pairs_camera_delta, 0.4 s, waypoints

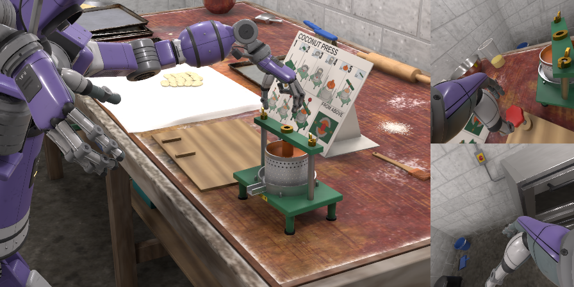R -135 -23 950, 75 43 51, 11 68 -73, 96, tips 15 -12 123, 21 106 124, 4 106 125, -13 107 122. L 177 -101 1947, 2 92 39, -95 -10 28, 64, tips 15 -7 124, 24 -86 126, 6 -86 125, -10 -40 67. Base. Camera 1678, -3 -92 -40

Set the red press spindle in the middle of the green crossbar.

R: position x=+0 y=+0 z=+0 | L: position x=+0 y=+6 z=+4 rotation rx=+0.3 ry=-0.8 rz=-0.5 grip=+1 thumb thumb_x=+0 thumb_y=+0 thumb_z=+0 index index_x=+0 index_y=+0 index_z=+0 middle middle_x=+0 middle_y=+0 middle_z=+0 ring ring_x=+0 ring_y=+0 ring_z=+0 | base forward=+0 left=+0 turn_left=+0.0
